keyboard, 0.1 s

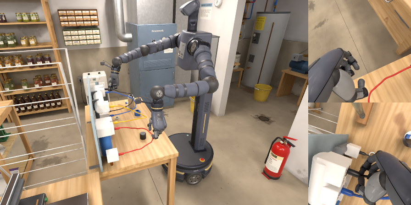R -334 519 1228, -13 48 -87, -17 85 50, 0, tips 15 41 104, 19 55 107, 6 45 63, -10 43 56, -22 42 51. L -21 581 790, -29 91 29, -35 -39 85, 13, tips 17 -27 107, 17 -67 108, 7 -43 74, -10 -40 66, -22 -39 59. Base. Camera 766, 0 45 89, 100 1 0

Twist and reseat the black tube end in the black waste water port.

R> d6 f1 w3 L> x1
